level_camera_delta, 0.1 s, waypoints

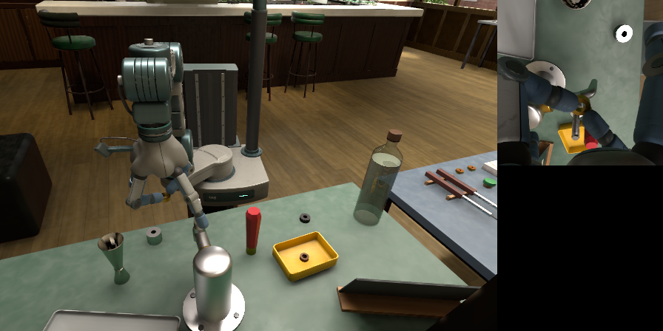R -158 416 485, 0 100 0, 57 0 83, 14, tips 0 -16 127, 103 0 153, 0 17 127, -105 0 152. Base. Camera 1556, 2 55 84, 100 -4 0

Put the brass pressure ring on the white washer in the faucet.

R561490505500483500486t500501499i500500500m500498498r502500501 B500500500
